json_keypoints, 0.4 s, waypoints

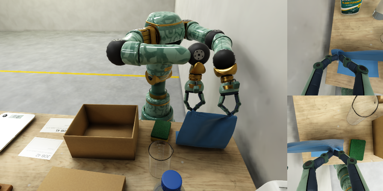R 451 -277 160, 21 -21 -95, -73 -69 -1, 0, tips 0 -8 93, 0 -2 95. L 540 -189 157, 55 -30 -78, -67 -72 -19, 0, tips 0 11 94, 0 2 95. Camera 681 -649 490, -66 51 -55, 62 78 -2
{"right": {"points": [425.7, -251.5, 274.6, 458.0, -270.0, 160.1, 443.5, -283.7, 160.0], "thumb": [0.0, -8.3, 92.8], "index": [0.0, -1.6, 95.0]}, "left": {"points": [474.5, -152.4, 250.3, 533.8, -196.1, 155.0, 547.1, -181.7, 158.8], "thumb": [0.0, 11.3, 94.1], "index": [0.0, 1.6, 94.5]}}

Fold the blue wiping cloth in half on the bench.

{"right": {"points": [425.2, -249.6, 210.3, 465.9, -276.1, 100.2, 451.4, -289.9, 99.9], "thumb": [0.0, 22.7, 66.8], "index": [0.0, -34.4, 41.0]}, "left": {"points": [480.9, -157.5, 188.8, 541.4, -202.6, 94.9, 555.3, -187.4, 98.9], "thumb": [0.0, -22.6, 64.1], "index": [0.0, 34.4, 42.2]}}
